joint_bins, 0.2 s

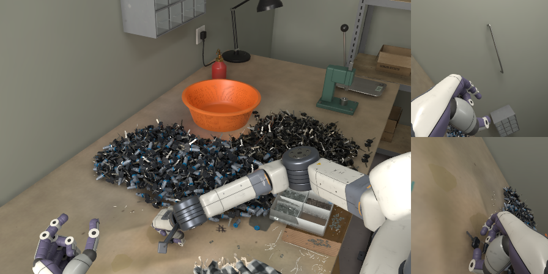R joints 71 37 -88 89 33 -78 62, 641 -224 9, -3 -30 -95, 99 -10 1, 16, tips 17 25 106, 17 69 107, 6 44 74, -10 40 65, -21 39 59. L joints 33 45 -18 124 37 -26 127, 562 148 423, 29 -90 33, -95 -31 0, 24, tips 15 -20 125, 15 -74 125, 6 -43 74, -10 -40 66, -21 -39 60. Torso joints 598. Base. Camera 142 476 908, 41 -74 -54, -87 -49 1

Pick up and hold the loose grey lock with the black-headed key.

132 138 132 133 139 139 112 47 128 128 128 128 128 128 128 128 128 128 128 129 128 128 128 128 128 128 128 128 128 128 64 128 128 128 128 128 128 128 128 128 128 128 128 128 128 128 128 128 128 128
